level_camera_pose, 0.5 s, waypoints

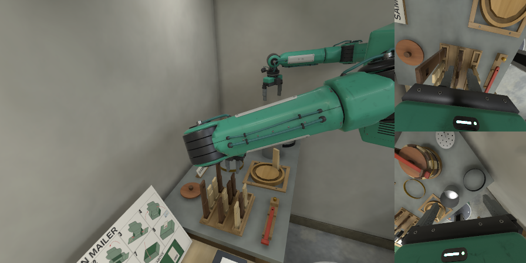R 407 428 1255, 1 100 1, 86 -1 50, 110. L 96 602 800, 0 100 0, 89 0 -45, 34. Base. Camera 770, -5 44 90, 99 11 0
R602607564501600501586499550110 L524651450500600500589500455034 B500500500

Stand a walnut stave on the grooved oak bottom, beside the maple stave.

L524659450
